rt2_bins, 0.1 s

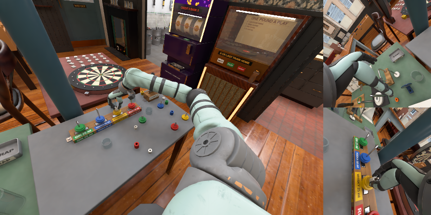R 552 -319 75, -1 2 -100, 79 61 0, 10, tips 13 28 105, 18 51 105, 4 50 105. L 516 205 284, 0 0 -100, -100 0 0, 81, tips 13 10 103, 18 -89 104, 3 -90 105. Base. Head -52 37. Camera 118 -69 515, 40 -63 -67, -78 -61 11

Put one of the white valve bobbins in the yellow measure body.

0 128 128 126 128 128 128 255 128 128 128 128 128 128 128 128 128 128 128 128 128 128 128 0 128 128 128 128 128 128 128 128 128 128 128 128 128 128
